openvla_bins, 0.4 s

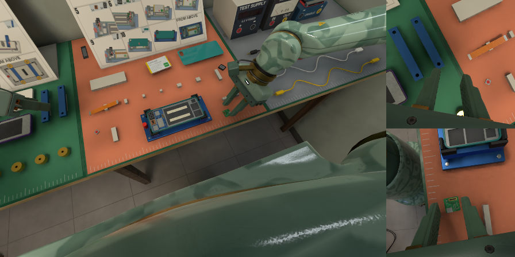R 114 -65 521, -38 54 75, -43 -82 37, 31. L -392 -61 429, 14 1 99, 94 30 -13, 30. Base. Camera 480, 0 -41 -91

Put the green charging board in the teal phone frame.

124 132 133 128 128 128 72 128 128 128 128 128 128 69 128 128 128
